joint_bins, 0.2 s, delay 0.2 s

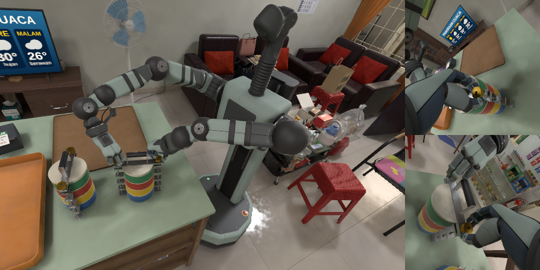R joints 118 18 31 51 -5 -75 -90, 604 -160 213, -1 -1 -100, -9 100 -1, 21, tips 13 22 104, 20 57 105, 6 56 105, -8 34 55. L joints 126 12 61 94 26 -23 -64, 477 -81 213, 0 -1 -100, -26 97 -1, 22, tips 13 -22 105, 20 -57 105, 5 -57 105, -9 -34 55. Torso joints 679. Base. Camera 776 330 810, -59 -45 -67, -71 69 15

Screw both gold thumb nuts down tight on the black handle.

144 137 126 160 141 165 148 9 128 129 127 128 127 127 128 128 128 128 128 127 125 124 122 114 116 100 97 9 128 128 128 128 128 128 128 128 128 128 128 127 128 128 128 128
